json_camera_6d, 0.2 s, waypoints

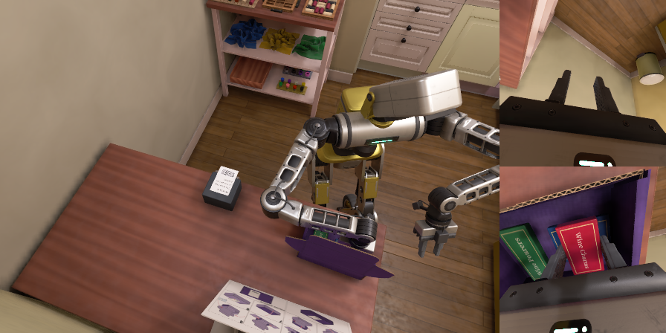R 352 298 1165, 2 51 86, 93 30 -20, 56. L 587 281 1079, 7 87 48, 100 -9 3, 40. Base. Camera 2059, -3 -51 -86
{"right": {"position": [0.352, 0.298, 1.165], "rotation": [0.357, -0.806, 0.473, 0.934, 0.296, -0.201], "gripper": 0.056}, "left": {"position": [0.587, 0.281, 1.079], "rotation": [-0.071, -0.480, 0.875, 0.995, -0.094, 0.030], "gripper": 0.040}, "base": [0.000, 0.000, 0.000]}

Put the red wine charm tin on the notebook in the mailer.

{"right": {"position": [0.352, 0.302, 1.172], "rotation": [0.357, -0.805, 0.474, 0.934, 0.295, -0.202], "gripper": 0.053}, "left": {"position": [0.587, 0.281, 1.079], "rotation": [-0.071, -0.480, 0.875, 0.995, -0.094, 0.030], "gripper": 0.040}, "base": [0.000, 0.000, 0.000]}
